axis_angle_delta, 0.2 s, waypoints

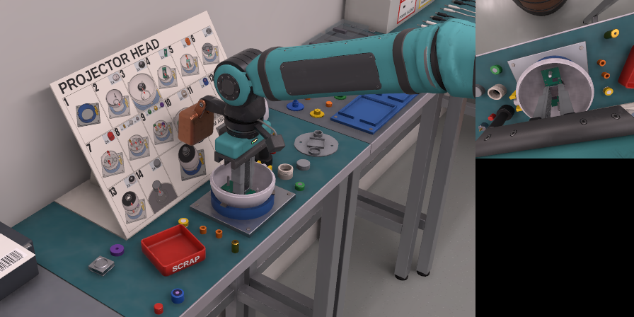R 654 51 45, 0 0 -100, -11 99 0, 15. Camera -72 837 803, 57 -61 -55, -73 -69 1

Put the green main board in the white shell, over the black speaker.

position: 0.0 0.0 0.0; rotation: -0.07 0.47 0.88 0.5; gripper: 1.7
